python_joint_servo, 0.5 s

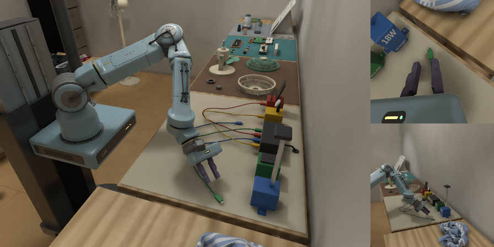R joints -43 68 -66 122 -18 -31 -82, 604 -120 57, 62 -52 -59, -64 -76 0, 24. Torso joints 468. Base. Camera 718 -631 608, -28 78 -56, 95 32 -2
arm.servo_j([-0.746, 1.185, -1.143, 2.128, -0.316, -0.542, -1.433])
arm.gripper.move(0.024)
torso.move(0.468)
base.move(0.000, 0.000, 0.000)

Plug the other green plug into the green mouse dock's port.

arm.servo_j([-0.657, 1.282, -1.099, 2.017, -0.277, -0.547, -1.410])
